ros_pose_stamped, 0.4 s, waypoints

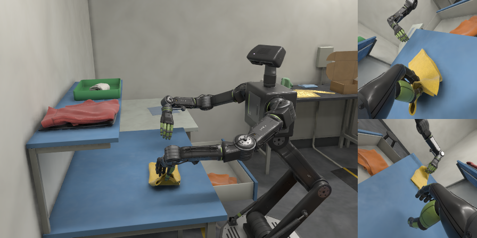R 550 -166 904, 19 20 -96, -4 98 20, 57, tips 15 11 125, 21 83 125, 4 83 125, -13 83 121, -28 86 109. L 606 262 872, 20 -18 -96, 8 98 -16, 5, tips 16 -40 123, 21 -60 125, 4 -61 124, -13 -56 121, -28 -58 109. Base. Camera 725 1529 1574, -13 -94 -31, -99 15 -1
right_pose: {position: {x: 0.5504, y: -0.1657, z: 0.9039}, orientation: {x: -0.010, y: 0.990, z: 0.101, w: 0.099}}
right_gripper: {position: 0.0567}
right_thumb: {thumb_x: 0.0148, thumb_y: 0.0111, thumb_z: 0.1246}
right_index: {index_x: 0.0212, index_y: 0.0826, index_z: 0.1254}
right_middle: {middle_x: 0.0038, middle_y: 0.0829, middle_z: 0.1250}
right_ring: {ring_x: -0.0127, ring_y: 0.0834, ring_z: 0.1214}
right_little: {little_x: -0.0280, little_y: 0.0856, little_z: 0.1093}
left_pose: {position: {x: 0.6058, y: 0.2623, z: 0.8723}, orientation: {x: 0.033, y: 0.990, z: -0.086, w: 0.104}}
left_gripper: {position: 0.0053}
left_thumb: {thumb_x: 0.0156, thumb_y: -0.0399, thumb_z: 0.1231}
left_index: {index_x: 0.0208, index_y: -0.0597, index_z: 0.1251}
left_middle: {middle_x: 0.0036, middle_y: -0.0606, middle_z: 0.1245}
left_ring: {ring_x: -0.0127, ring_y: -0.0559, ring_z: 0.1213}
left_little: {little_x: -0.0277, little_y: -0.0580, little_z: 0.1094}
base: {forward: 0.0000, left: 0.0000, turn_left: 0.000}

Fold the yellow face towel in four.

right_pose: {position: {x: 0.5504, y: -0.1658, z: 0.9039}, orientation: {x: -0.010, y: 0.990, z: 0.101, w: 0.099}}
right_gripper: {position: 0.0569}
right_thumb: {thumb_x: 0.0149, thumb_y: 0.0113, thumb_z: 0.1245}
right_index: {index_x: 0.0211, index_y: 0.0824, index_z: 0.1254}
right_middle: {middle_x: 0.0039, middle_y: 0.0831, middle_z: 0.1250}
right_ring: {ring_x: -0.0127, ring_y: 0.0829, ring_z: 0.1214}
right_little: {little_x: -0.0278, little_y: 0.0852, little_z: 0.1093}
left_pose: {position: {x: 0.6054, y: 0.2423, z: 0.8950}, orientation: {x: 0.034, y: 0.991, z: -0.076, w: 0.105}}
left_gripper: {position: 0.0005}
left_thumb: {thumb_x: 0.0166, thumb_y: -0.0530, thumb_z: 0.1181}
left_index: {index_x: 0.0205, index_y: -0.0519, index_z: 0.1226}
left_middle: {middle_x: 0.0046, middle_y: -0.0566, middle_z: 0.1235}
left_ring: {ring_x: -0.0127, ring_y: -0.0565, ring_z: 0.1213}
left_little: {little_x: -0.0276, little_y: -0.0582, little_z: 0.1095}
base: {forward: -0.0001, left: 0.0000, turn_left: 0.000}
